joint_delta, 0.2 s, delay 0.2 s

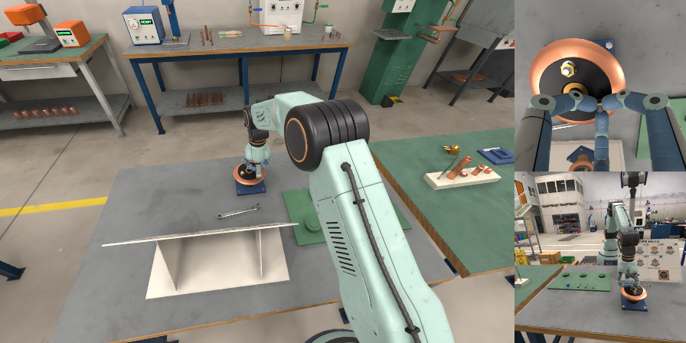R joints -8 46 70 -1 58 135, 609 90 945, 1 0 -100, -60 -80 -1, 10, tips 0 -13 132, 12 4 132, -10 8 132. Torso joints 299. Base. Camera 48 195 1551, 67 -13 -73, -18 -98 0

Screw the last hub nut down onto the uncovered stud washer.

R500500502499498611497t500500499i499500499m500500500 B500500500
